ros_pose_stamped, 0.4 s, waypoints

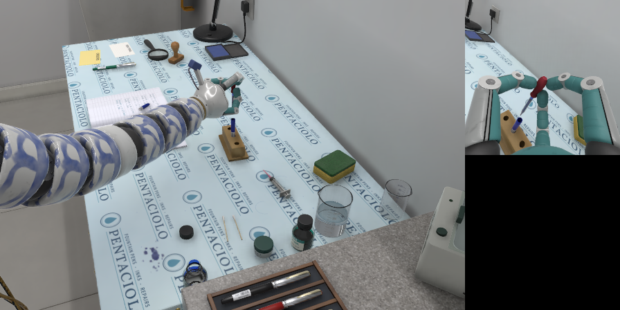R 573 469 195, 64 77 -5, 77 -64 -6, 15, tips 0 -18 133, 12 7 133, -12 7 132. Camera 484 -490 723, 7 79 -62, 100 -8 0
pose: {position: {x: 0.5732, y: 0.4691, z: 0.1948}, orientation: {x: -0.667, y: -0.287, z: -0.613, w: 0.312}}
gripper: {position: 0.0151}
thumb: {thumb_x: 0.0000, thumb_y: -0.0184, thumb_z: 0.1329}
index: {index_x: 0.0124, index_y: 0.0074, index_z: 0.1327}
middle: {middle_x: -0.0118, middle_y: 0.0071, middle_z: 0.1324}

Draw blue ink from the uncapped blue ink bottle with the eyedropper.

pose: {position: {x: 0.5746, y: 0.4649, z: 0.1883}, orientation: {x: -0.667, y: -0.287, z: -0.613, w: 0.311}}
gripper: {position: 0.0143}
thumb: {thumb_x: 0.0000, thumb_y: -0.0175, thumb_z: 0.1325}
index: {index_x: 0.0124, index_y: 0.0068, index_z: 0.1327}
middle: {middle_x: -0.0122, middle_y: 0.0071, middle_z: 0.1324}
